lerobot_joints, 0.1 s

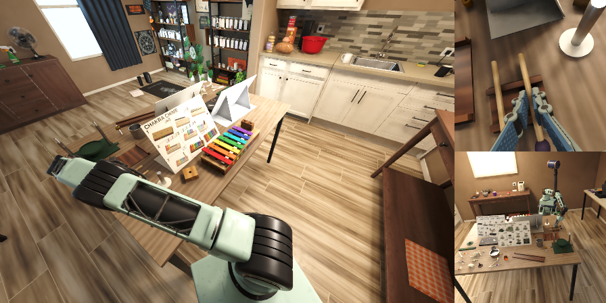R joints -49 73 -16 43 -12 71 -72, 591 364 835, 24 -39 -89, -86 -51 -1, 10. Torso joints 354. Base. Camera -6 101 1492, 64 -29 -71, -42 -91 0
{"j1.pos": -49.3, "j2.pos": 73.3, "j3.pos": -15.8, "j4.pos": 43.0, "j5.pos": -11.8, "j6.pos": 70.8, "j7.pos": -72.3, "grip.pos": 7, "t1.pos": 354.2, "forward.pos": 0.0, "left.pos": 0.0, "turn_left.pos": 0.0}

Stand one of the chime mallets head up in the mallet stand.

{"j1.pos": -49.5, "j2.pos": 72.5, "j3.pos": -15.9, "j4.pos": 43.3, "j5.pos": -12.0, "j6.pos": 71.3, "j7.pos": -72.1, "grip.pos": 0, "t1.pos": 354.2, "forward.pos": 0.0, "left.pos": 0.0, "turn_left.pos": 0.0}
